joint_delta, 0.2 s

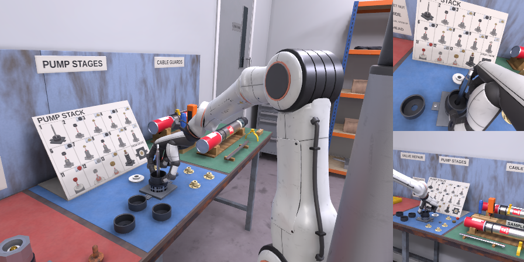R joints 18 4 114 35 50 -59, 607 -13 857, -3 37 -93, 100 8 0, 35, tips 22 26 165, 23 104 161, 9 62 103, -14 57 92, -30 55 83. Torso joints 307. Camera -103 382 1281, 75 -60 -30, -62 -79 3

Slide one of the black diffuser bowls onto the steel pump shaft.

R500500500499500501499t500500501i499500500m500500500r500500499l500500500
